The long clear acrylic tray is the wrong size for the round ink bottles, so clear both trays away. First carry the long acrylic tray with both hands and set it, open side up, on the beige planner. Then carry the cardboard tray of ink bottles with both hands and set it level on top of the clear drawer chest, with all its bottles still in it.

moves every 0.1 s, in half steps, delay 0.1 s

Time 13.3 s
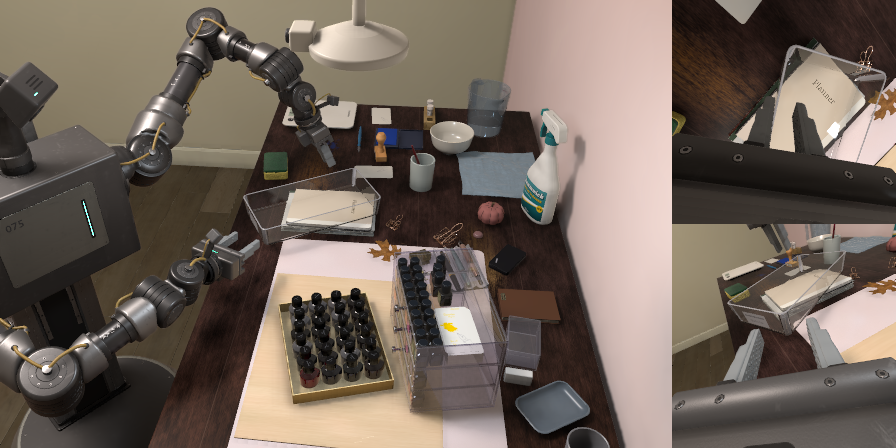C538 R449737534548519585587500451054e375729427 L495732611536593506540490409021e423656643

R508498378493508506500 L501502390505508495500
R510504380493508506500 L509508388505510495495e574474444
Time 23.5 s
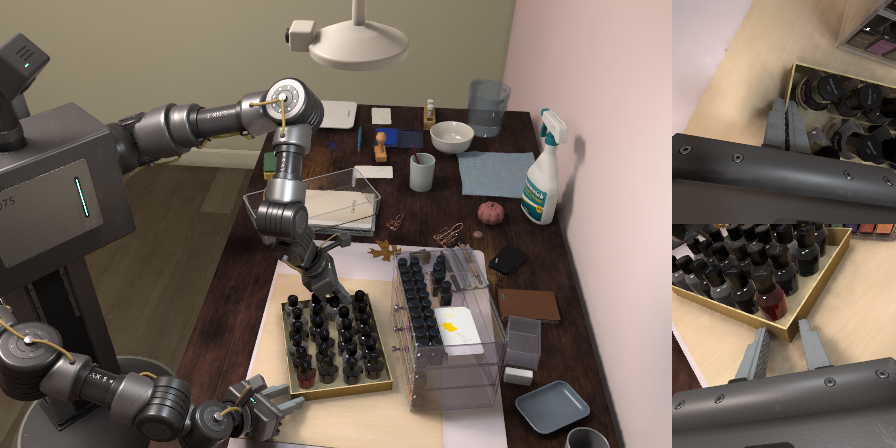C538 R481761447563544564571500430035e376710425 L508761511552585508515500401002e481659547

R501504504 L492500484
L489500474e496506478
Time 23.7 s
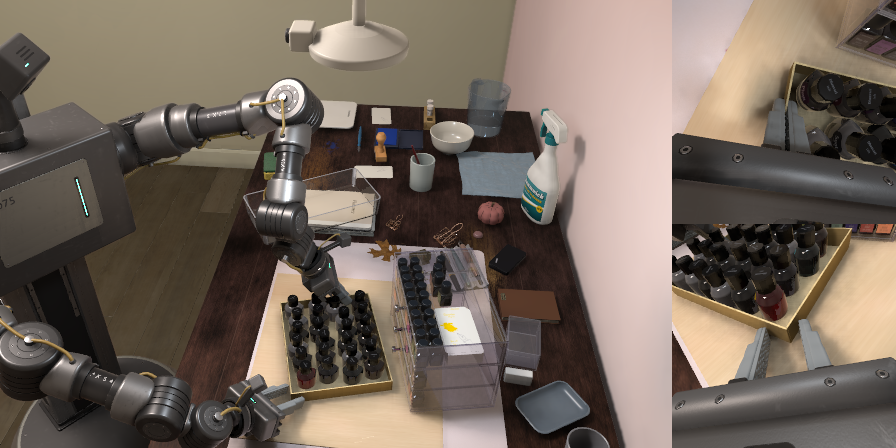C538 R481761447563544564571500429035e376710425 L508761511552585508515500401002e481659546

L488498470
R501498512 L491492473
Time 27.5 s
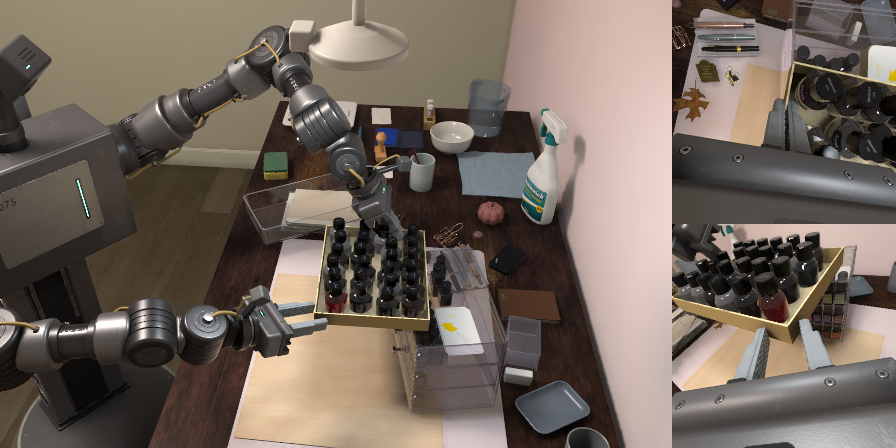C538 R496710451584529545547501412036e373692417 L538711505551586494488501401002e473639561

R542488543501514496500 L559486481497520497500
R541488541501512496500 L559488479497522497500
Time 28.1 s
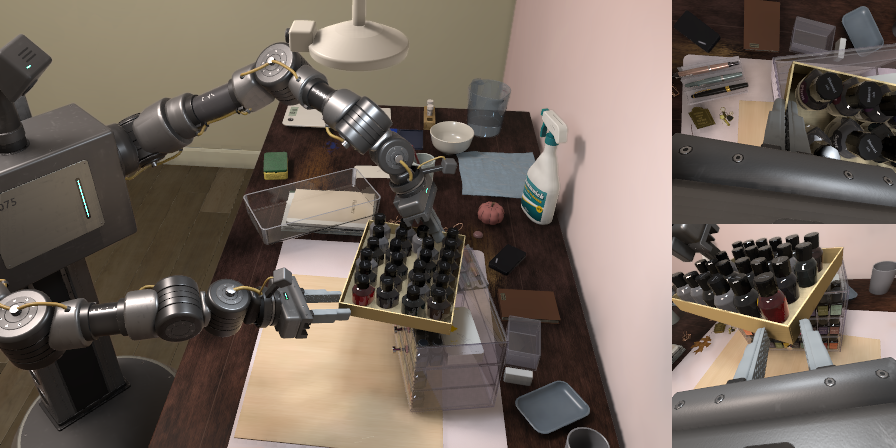C538 R507710457591529528529500404037e381692429 L559711503549586485470501405002e476645554

R541492541499512496500 L550492477497520497500
R534502537501508496500 L538502478497518497500
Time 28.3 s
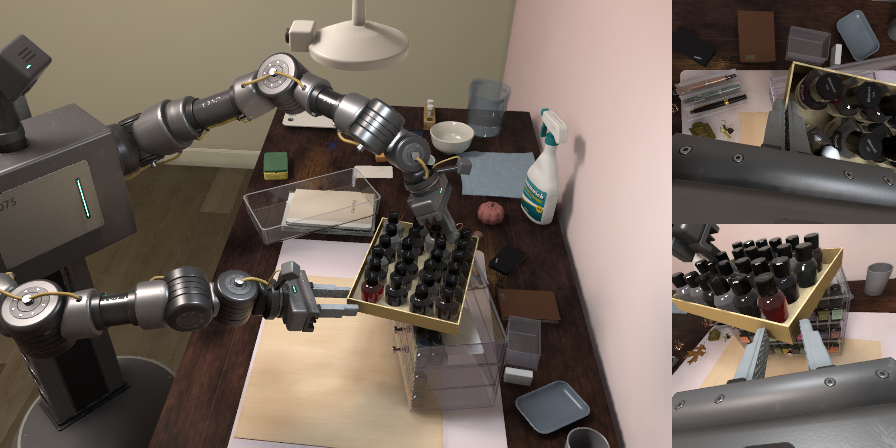C538 R511710460593529523524500403036e384692434 L565711503548586482465500406002e477649549

R524510531501504496500 L517510479497514497500
R512514524 L501512481
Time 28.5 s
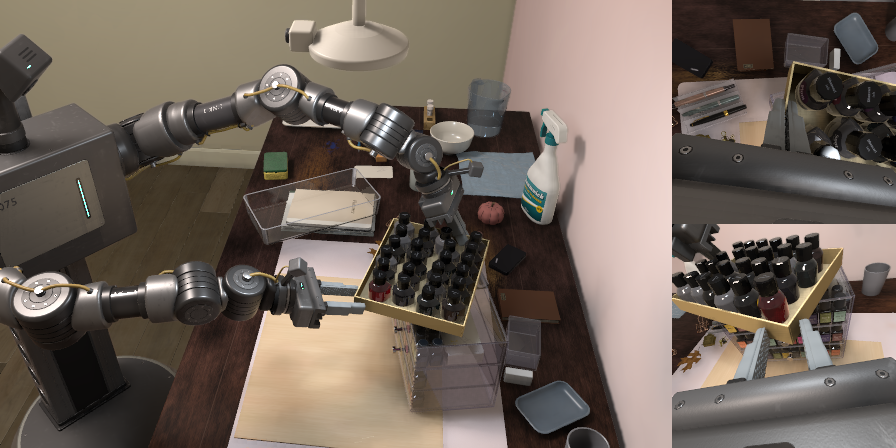C538 R514712461593529520521500402036e386693438 L569713502548586481462500408002e478653546

R505508519 L489508482
R503504518 L486504485
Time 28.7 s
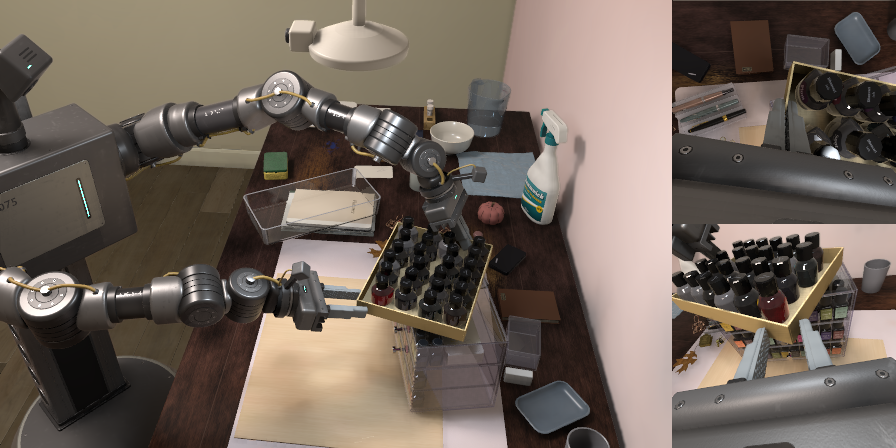C538 R514715461594529520521500402036e386694439 L569715502548585480461501408002e479654546

R504500517 L484500486
R505496519 L486500487
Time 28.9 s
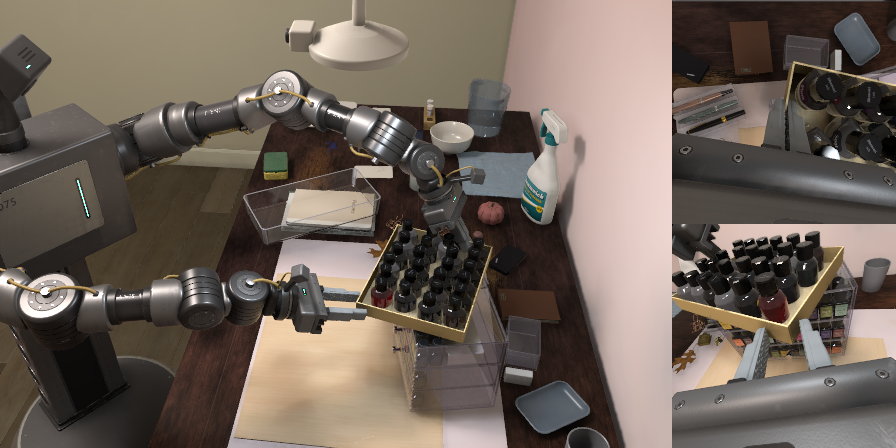C538 R514715461594529520521500402036e386695439 L569715502549585480461501408002e479654547

hold
hold
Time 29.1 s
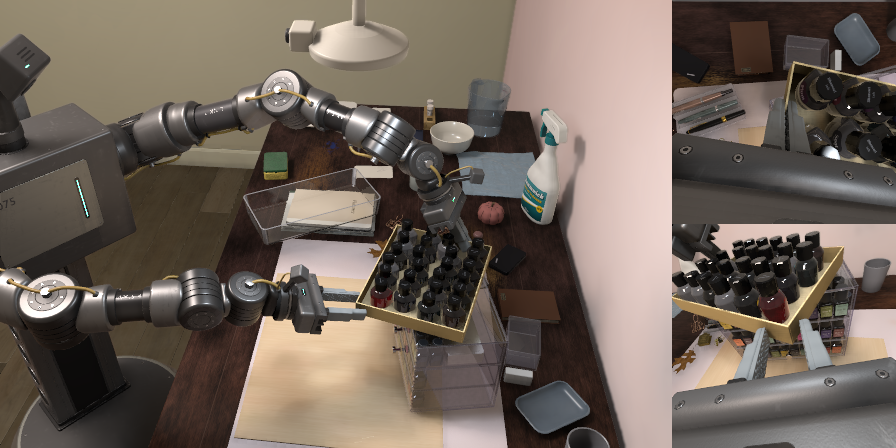C538 R514715461594528520521500402036e386695439 L569716502549585480461501408002e479654547

R502498510 L494500491
R500502502502496500516 L497500497498504500510
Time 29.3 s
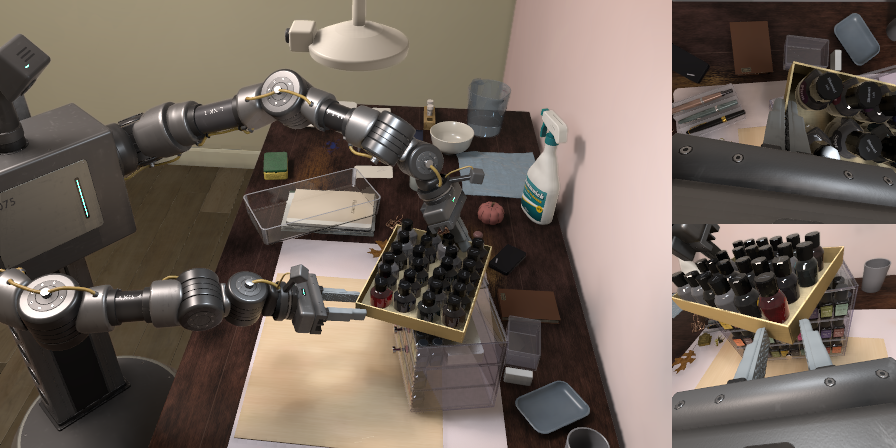C538 R514715461594528520521500402036e386695439 L569716502549585480461500408002e479654547

R500504500 L500500498500504500507
hold
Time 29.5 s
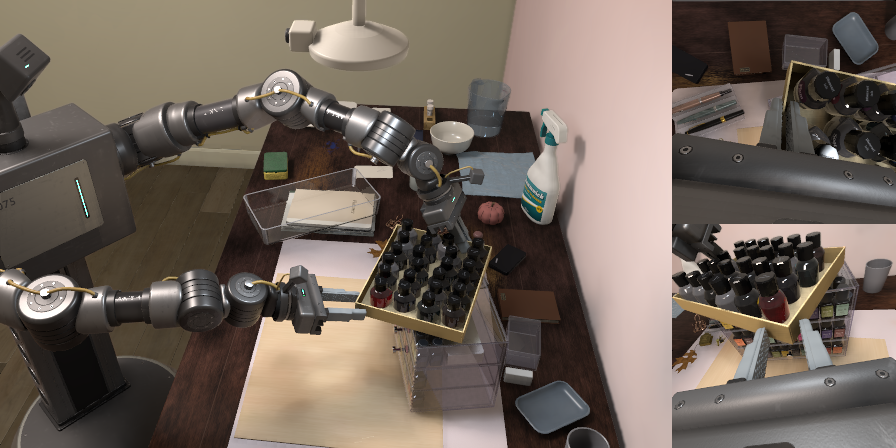C538 R513716461594528521522500402040e386696439 L569715501549585479460500408012e479654548

hold
R500498498 L500498502
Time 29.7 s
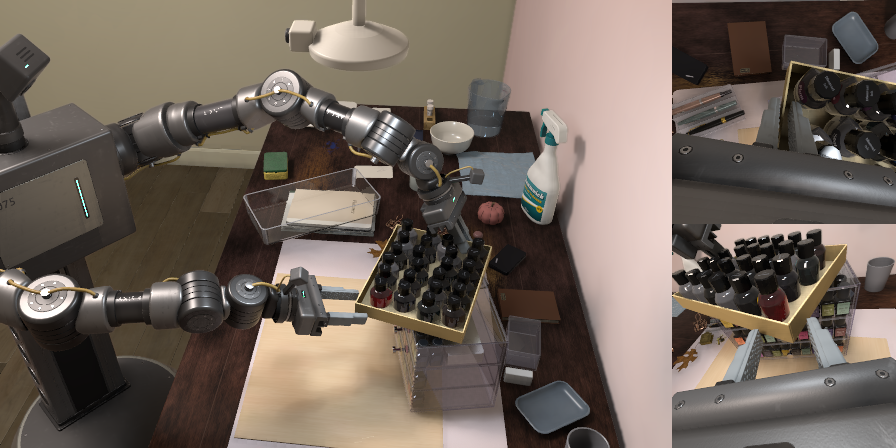C538 R514716462594528522522500403052e386696439 L569716502549585479459500409007e479654547

R491496496 L497486503
R480494495 L493472504
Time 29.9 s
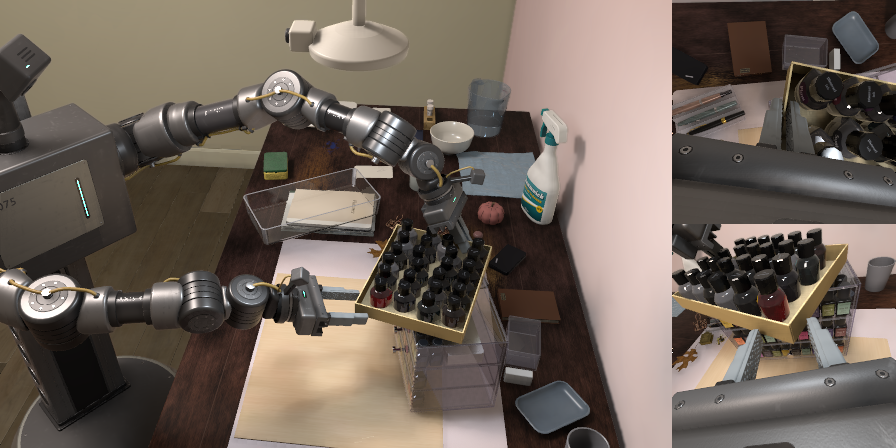C538 R513716461594528522522500403052e385696438 L569715502549585479459500409007e479654548

R463490491500498498500 L489454505500498500500
R452482490500496498500 L484440508500496500500
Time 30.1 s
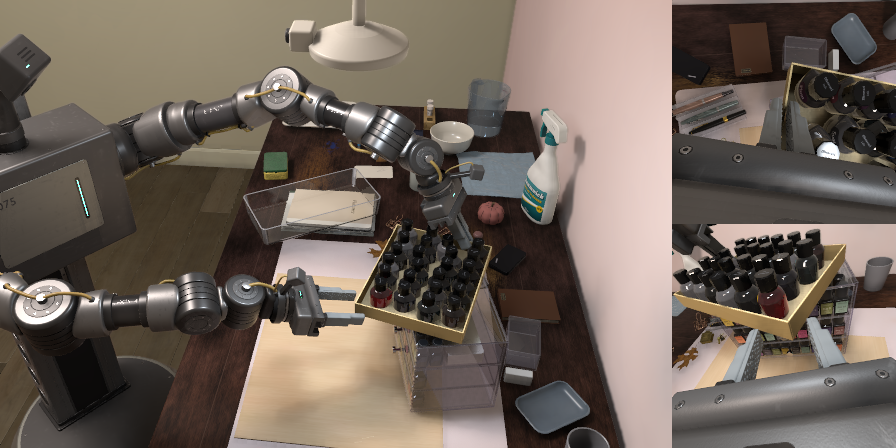C538 R510715461594528522523500403052e383696433 L568711502549585479460500408007e478651548

R441468486500496500500 L473428515
R439456487 L461424524
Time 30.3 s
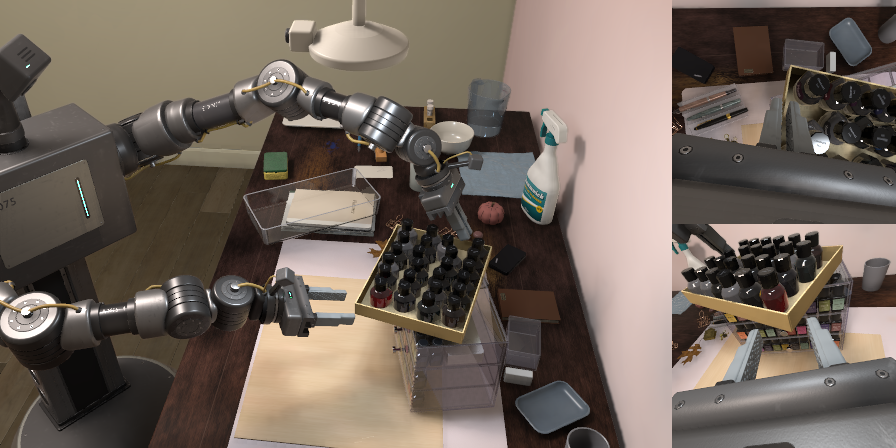C538 R505713459593527523524500403052e379696426 L566705503549585480461500408007e476647550

R443450488 L455426532e480448553
R454456491 L457438532
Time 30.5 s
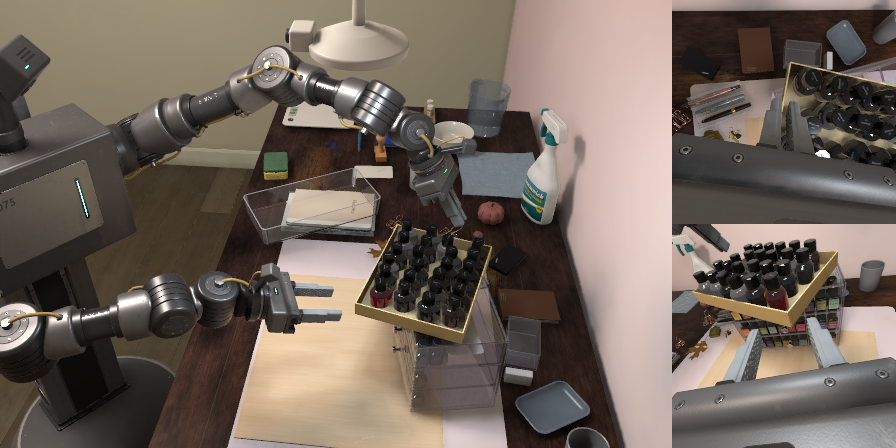C538 R498707458593527523524500403052e375694420 L560695507549585479461500408007e474641555

R469468493 L467454523
R480480495 L477472516
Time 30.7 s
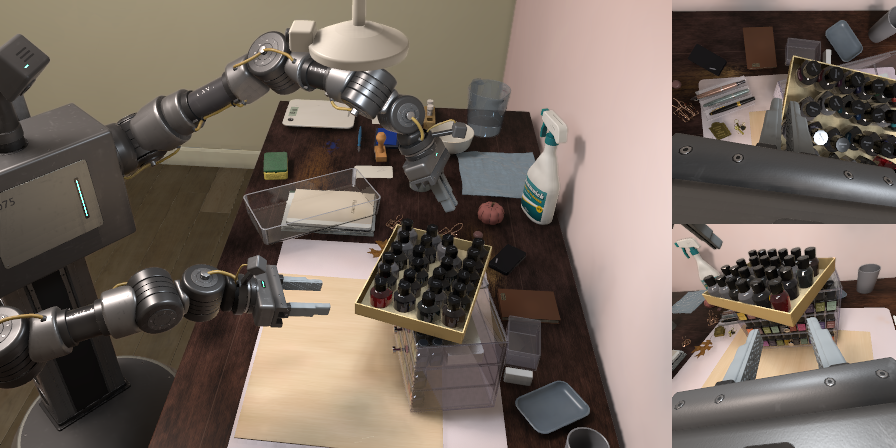C538 R495704457593528523524500403052e373693417 L558692509549584479461500408007e473638560

R491488496 L487486507500498502500
hold
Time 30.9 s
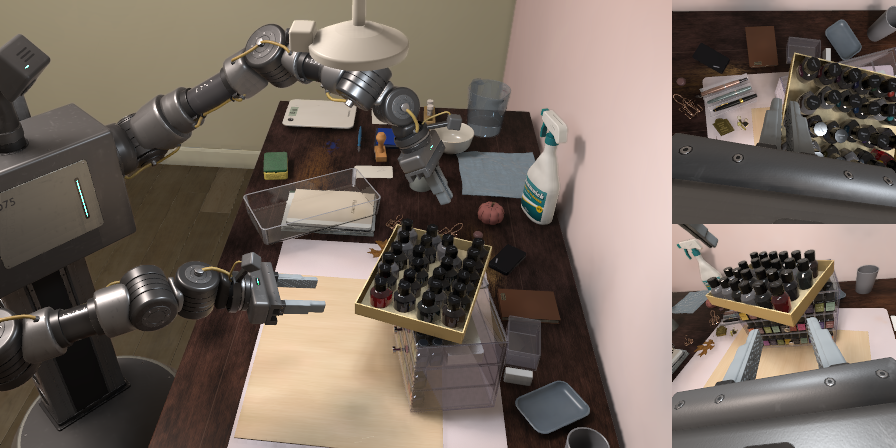C538 R494703457593528523524500403052e372692415 L556690510549585480462500408007e472636561

R500500500 L500498500
hold
